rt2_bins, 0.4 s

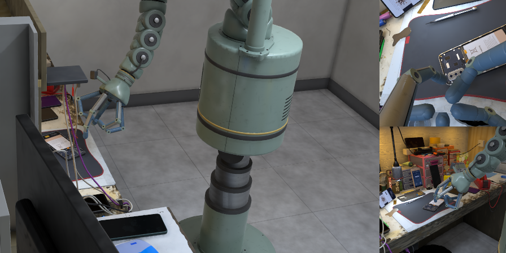R 386 322 63, 22 69 -69, -11 -69 -72, 9, tips 0 0 191, 15 -5 133, 9 13 133, -9 13 133, -15 -5 133. Camera -436 1773 1050, 28 -83 -49, -92 -38 11

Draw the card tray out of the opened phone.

0 133 121 119 129 141 102 243 128 128 128 128 128 128 128 128 128 128 128 128 128 128 128
